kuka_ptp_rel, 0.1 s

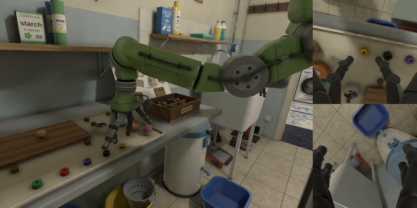R joints 61 16 8 91 114 155 6, 291 -584 62, 0 0 -100, 68 73 0, 126, tips 18 -74 147, 18 74 147, -18 74 147, -18 -74 147. L joints 28 -27 73 56 134 129 25, 413 377 57, 0 1 -100, -17 99 1, 126, tips 18 104 128, 18 -105 127, -18 -30 155, -18 30 156. Torso joints 810. Base. Camera 7 698 331, 63 -71 -31, -74 -67 5

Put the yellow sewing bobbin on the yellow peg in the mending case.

L: PTP_REL {A1 -0.18, A2 0.44, A3 -1.50, A4 0.15, A5 0.90, A6 -1.47, A7 1.10}
L: SET_ring({ring_x 0.0, ring_y 1.2, ring_z 0.0})
